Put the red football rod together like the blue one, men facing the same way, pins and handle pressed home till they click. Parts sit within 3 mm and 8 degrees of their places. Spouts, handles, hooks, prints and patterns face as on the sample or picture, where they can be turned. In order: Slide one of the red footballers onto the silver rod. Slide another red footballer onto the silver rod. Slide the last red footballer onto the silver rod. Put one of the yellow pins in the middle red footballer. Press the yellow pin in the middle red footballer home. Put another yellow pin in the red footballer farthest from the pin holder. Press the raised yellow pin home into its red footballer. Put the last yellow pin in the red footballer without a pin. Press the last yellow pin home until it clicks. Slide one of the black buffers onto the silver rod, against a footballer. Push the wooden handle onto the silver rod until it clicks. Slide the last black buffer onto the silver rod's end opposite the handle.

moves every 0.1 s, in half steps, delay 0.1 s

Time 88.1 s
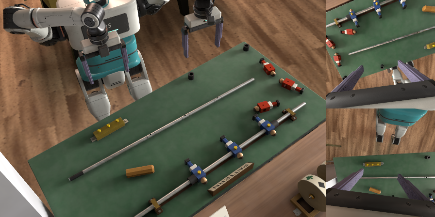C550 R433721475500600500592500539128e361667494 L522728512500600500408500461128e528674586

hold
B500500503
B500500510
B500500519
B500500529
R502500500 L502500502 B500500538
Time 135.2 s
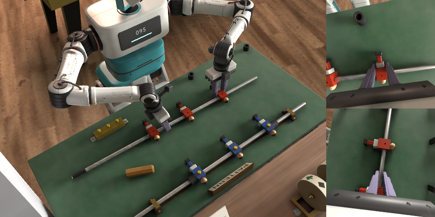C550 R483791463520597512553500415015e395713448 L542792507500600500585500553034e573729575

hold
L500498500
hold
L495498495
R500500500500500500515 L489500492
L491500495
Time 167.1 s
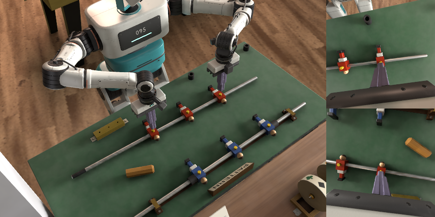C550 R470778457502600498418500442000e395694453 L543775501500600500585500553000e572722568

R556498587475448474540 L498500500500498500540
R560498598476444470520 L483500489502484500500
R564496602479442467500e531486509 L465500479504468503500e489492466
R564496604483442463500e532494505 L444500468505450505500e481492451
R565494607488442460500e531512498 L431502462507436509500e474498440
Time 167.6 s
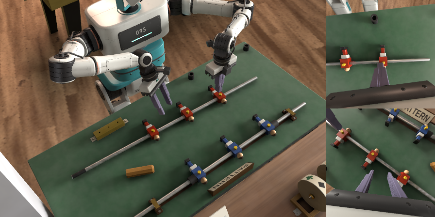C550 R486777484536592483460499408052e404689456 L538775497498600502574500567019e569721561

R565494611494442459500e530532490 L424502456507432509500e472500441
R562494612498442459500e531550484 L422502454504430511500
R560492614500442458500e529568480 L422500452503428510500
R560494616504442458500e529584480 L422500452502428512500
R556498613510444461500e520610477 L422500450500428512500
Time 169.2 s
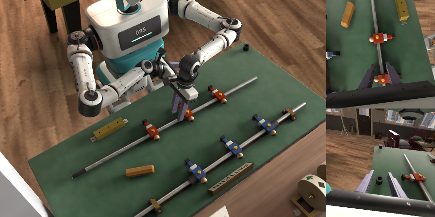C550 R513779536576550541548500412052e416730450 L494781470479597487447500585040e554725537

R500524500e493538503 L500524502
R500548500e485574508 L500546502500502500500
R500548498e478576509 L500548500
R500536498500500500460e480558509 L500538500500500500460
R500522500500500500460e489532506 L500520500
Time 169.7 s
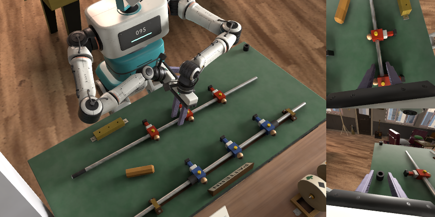C550 R513787536576550542548500412052e413742452 L494789470479597487448500585040e554729538

R500508500500500500460 L500506500
hold
R500500500500500500460
R500498500500500500472
R500494500
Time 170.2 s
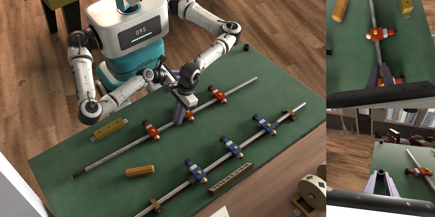C550 R513789536576550542548500412027e412746453 L494791470479597487448500585015e554730538

R502470500e500494498
R497444495
R475434476497500508500
R453438451492500515500
R430466429487498522500
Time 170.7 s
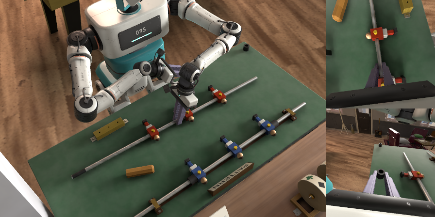C550 R509777532574554540548500412027e410737450 L494791470479597487448500585015e554730538

R414494413486498526500e411364499
R409504406486500528500
R409504404483500530500
R407506403483500530500
R405506405485500530500
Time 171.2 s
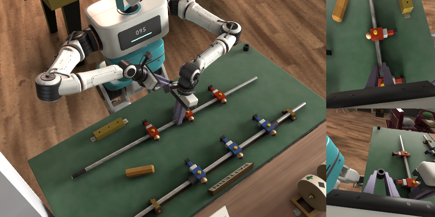C550 R486775508558575531549499413027e386706450 L494791470479597487448500585015e554730538

R405506405485498530500
R405504405483498530500e433498527
R405504403483498530500e444498526
R403504403483500530500e452500525
R403504401483500532500e461500521
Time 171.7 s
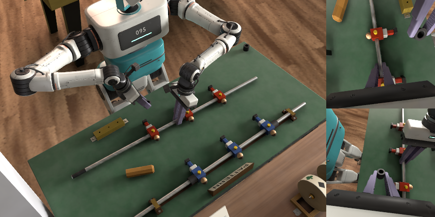C550 R460776482535591520550500413027e363705457 L494791470479597487448500585015e554730538

R403504401483500532500e469502518
R403504401482500530500e473504516
R401502401482498530500e478502515
R401500401481500532500
R401500401481500532500
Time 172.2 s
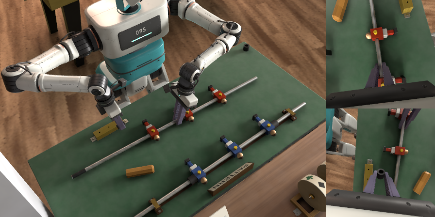C550 R433776455510599505551500414027e353706463 L494791470479597487448500585015e554730538

R401500401483500530500
R401500401483500530500
R401500401481500532500e495498503
R401498401481500532500e495496503
R402496399482498530500e498500502
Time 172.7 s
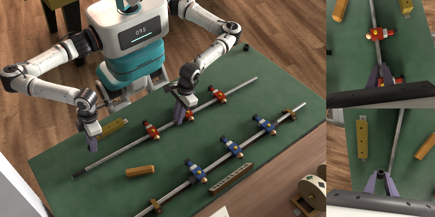C550 R407775428483598490551500414027e350708465 L494791470479597487448500585015e554730538

R401498401482498530500
R407500405482500530500
R417510415484500526500
R449532446487500518500
R481556477492500511500e507518491
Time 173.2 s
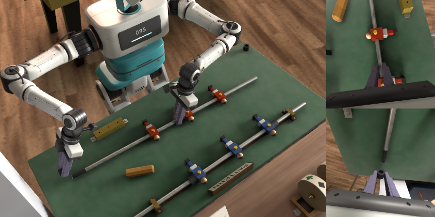C550 R384776404460589476552500414027e350709465 L494791470479597487448500585015e554730538

R501560494e508526489
R508550503e507522491
R505528505e503512496
R502508500
hold
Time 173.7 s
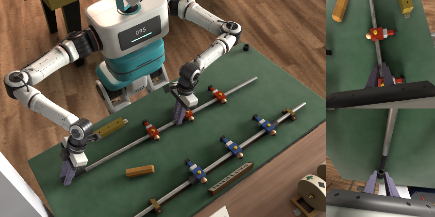C550 R384788403457587474552500414027e352714462 L494791470479597487448500585015e554730538

hold
R511502506500500502500
R523504511
R525502512
R518500513
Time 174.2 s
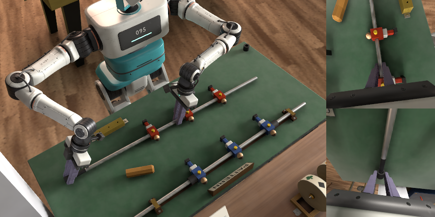C550 R387789405457586474552500414027e353714461 L494791470479597487448500585015e554730538

R520500513
R524500516
R528500516
R530500517500500500512
R519500511
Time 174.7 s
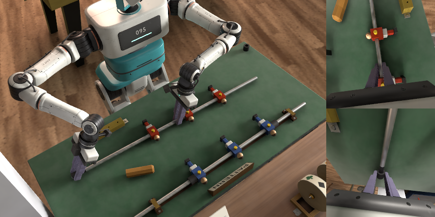C550 R394789409457586474552500414027e357713459 L494791470479597487448500585015e554730538

R505500505
hold
R500500500500498498500
R500502498506498489500
R498506498514500476500
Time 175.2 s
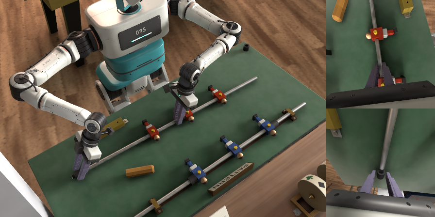C550 R395789410460588475552500415039e357713459 L494791470479597487448500585015e554730538

R496508497524500461500
R498508500529500452500
R498508500530500450500
R498506498529500452500
R500502498522500463500
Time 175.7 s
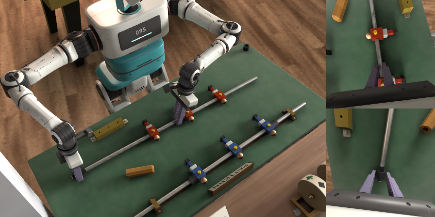C550 R395791410497600498552500415039e347717466 L494791470479597487448500585015e554730538

R500500500514500476461
R500500500508500487500
hold
hold
R504500503
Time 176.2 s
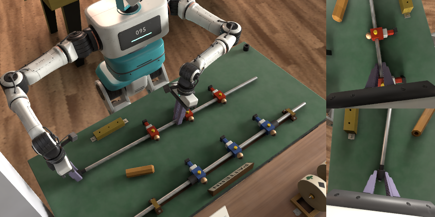C550 R395791409513599508552500415027e345719467 L494791470479597487448500585015e554730538

R524500516
R546500529
R567500540
R582500548e516488488
R587500553e523484483
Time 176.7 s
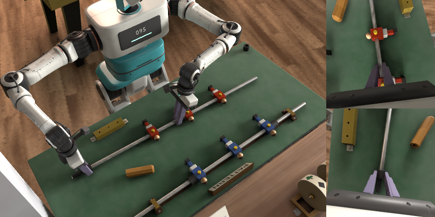C550 R406791417513599507552500415027e346718466 L494791470479597487448500585015e554730538

R587500553
R587500553
R587500553
R587500553
R587500553e553484471
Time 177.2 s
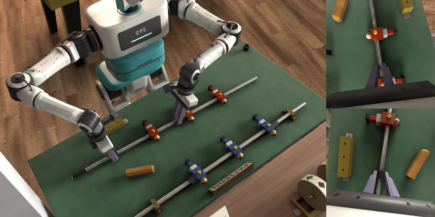C550 R433791433513599507552500415027e357714459 L494791470479597487448500585015e554730538

R587500553e559478472
R585500553
R582498550
R575498543
R554500532
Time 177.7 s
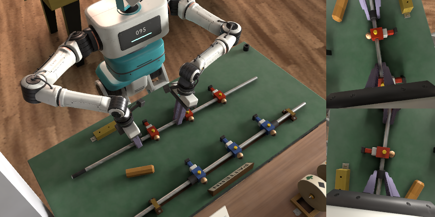C550 R454791446512599508552500415027e371710453 L494791470479597487448500585015e554730538

R532500519
R519500511
R513500508
hold
R504498501
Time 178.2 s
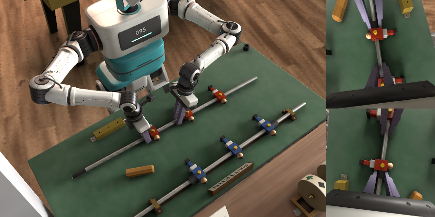C550 R461791450512599507552500415027e379709451 L494791470479597487448500585015e554730538

hold
hold
R502500500
hold
hold
R502500500500500500516
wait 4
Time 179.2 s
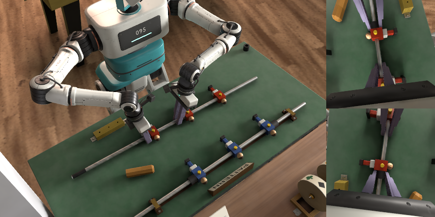C550 R462791450512599507552500415042e380709451 L494791470479597487448500585015e554730538

hold
R498496500
R494482497
R491466495
R491462495
R493462495500500500511
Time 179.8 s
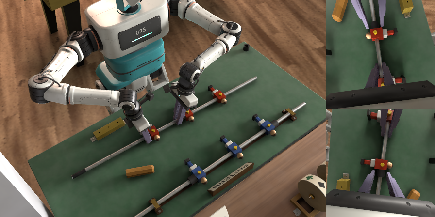C550 R461787450513599508552500415043e378708451 L494791470479597487448500585015e554730538

R491456493500504500500e489478508
R492448489500514500500
R493462481500536502500
R496482473499560504500
R498496469499572504500
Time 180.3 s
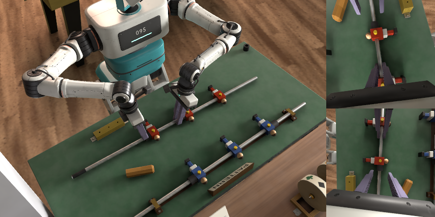C550 R458775447513599505540500408054e375703453 L494791470479597487448500585015e554730538

R500500470500574502500
R498502469500574502500e510486501
R498502469499572504500e512482502
R498500471502572502500e516486500
R498502471502574502500
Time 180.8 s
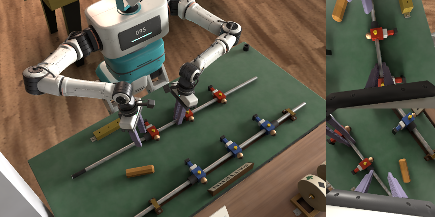C550 R458775438511599496471500404054e377700454 L494791470479597487448500585015e554730538

R498502471502574502500
R498500471502574502500
R496500473502574502500
R496502473502574502500
R498502473502574500500e522488499
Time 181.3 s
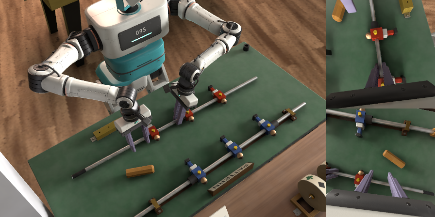C550 R457775431505600493415500447054e382698453 L494791470479597487448500585015e554730538

R498502473502574500500
R500500474502572500500
R498502473504572501500
R498502473504574499500
R498502473502574498500
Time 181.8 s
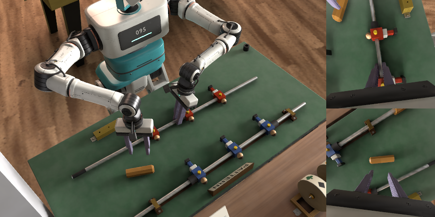C550 R457775423499600495401500515054e388696453 L494791470479597487448500585015e554730538

R500502474502572498500e520494501
R500500474502572498500
R500500474502574498500
R500502476502574498500
R500506476500570498500
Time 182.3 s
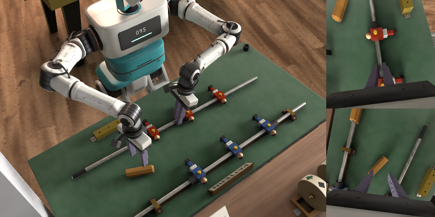C550 R457776415499600499441500581054e394696453 L494791470479597487448500585015e554730538

R502510476500566498500e507518493
R501520482500548498500
R499530490500528498500
R499520494500514498500
R498506498500504500500
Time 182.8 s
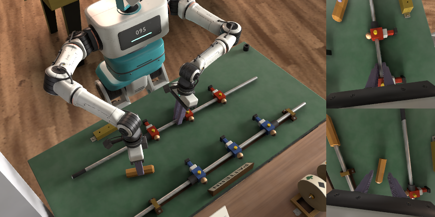C550 R457780411500600500482500598054e395700451 L494791470479597487448500585015e554730538

R500500500
hold
R500504500
R502524502
R502546502
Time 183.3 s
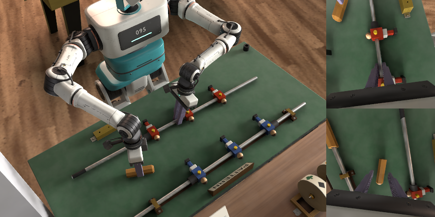C550 R457781410500600500483500599054e395700451 L494791470479597487448500585015e554730538

R500548502
R500538500500500500460
R498522500500500500460
R500506500498500500460
hold
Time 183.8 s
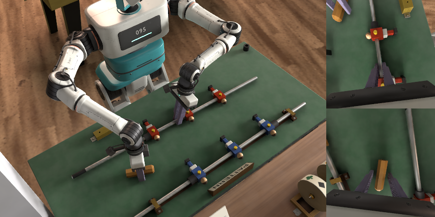C550 R457792411500600500483500599054e396705450 L494791470479597487448500585015e554730538

R500498500500500500460
R500500500500500500490
R500496500500500500490
R498470500500500500490 L500498500500500502500
R496442499500498500500 L500498500497500504500
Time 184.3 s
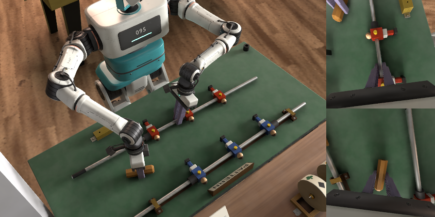C550 R457791411500600500483500599030e396705450 L494791470479597487448500585015e554730538

R482430497500478500500
R464434495500454500500
R447458490502438500500
R437486489502428500500
R435500488500422500500
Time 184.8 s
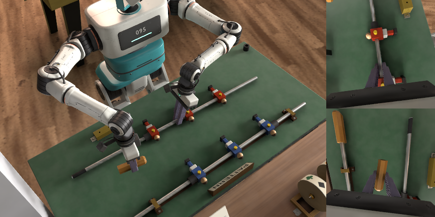C550 R448776409500600500448500585030e385700452 L494791470478597487448500585015e555730539

R435500490500420500500
R435498490500422500500
R435498488500422500500e454504513
R435500488500422502500
R437500491500422502500
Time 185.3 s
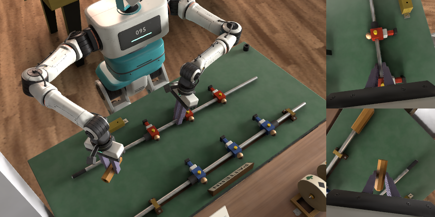C550 R429776406501600500404500526030e371703455 L494791470478597487448500585015e555731539

R435500490500422500500
R435498488500422500500
R435498488500422502500
R435500488500420502500
R435500488500420500500
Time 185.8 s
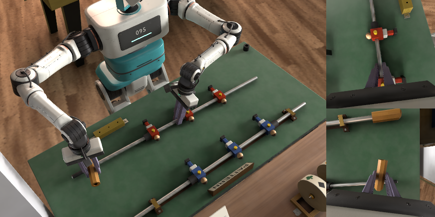C550 R413775403500600500408500460030e362707458 L494791470478597487448500585015e555731539

R435500488500422500500
R435500490500422502500e471504518
R435498490500422502500
R435498488500422500500
R435500488500420500500
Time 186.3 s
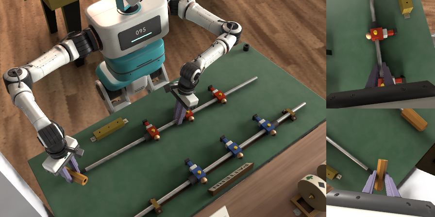C550 R393775400500600500468500405030e351711463 L494791470478597487448500585015e555730539

R435500488500420502500
R437500489500422502500
R441506491500426502500
R450518495500436502500
R474540498500458500500
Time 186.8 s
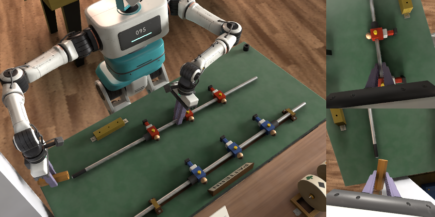C550 R377776397500600500533500406030e347713466 L494791470478597487448500585015e555730539

R499558504500480500500
R509560507
R511550508
R507528505500500500500
hold
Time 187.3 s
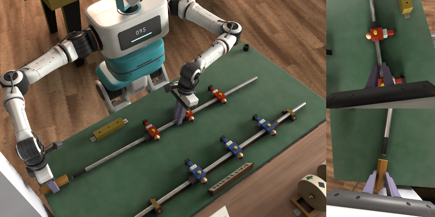C550 R375790398499600500552500414030e346717467 L494791470478597487448500585015e555730539

R500498500
hold
hold
hold
R509502505
R519504511500498498500
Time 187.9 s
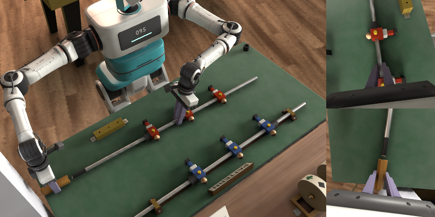C550 R376791398499600500552500414030e346717467 L494791470478597487448500585015e555730539

R519504511
R515502508
R509500505e502494498
Re502492498 L500498500
hold
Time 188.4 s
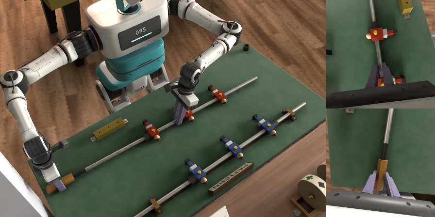C550 R379792400500600500553500415030e345717467 L494791470478597486448500585015e555731539

hold
R513500508
R528498516
R533498521
R533500521
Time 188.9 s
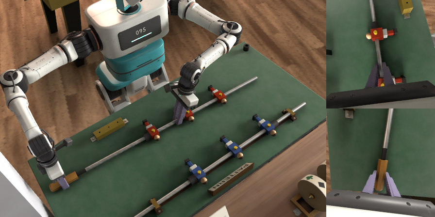C550 R383791403500600500552500415030e345717467 L494791470478597486448500585015e555731539

R532500519
R528500516
R522500513 L494498497
R519500511 L491498495
R517500511 L487498492
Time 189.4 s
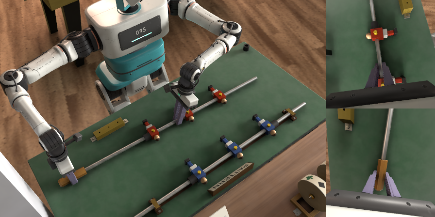C550 R390791407499600499552500415030e346717467 L494791470478597487448500585015e554730538

R522500513 L483498489
R522500513
R521500511 L483498491
R509500505 L490498497
R498500498 L498498502
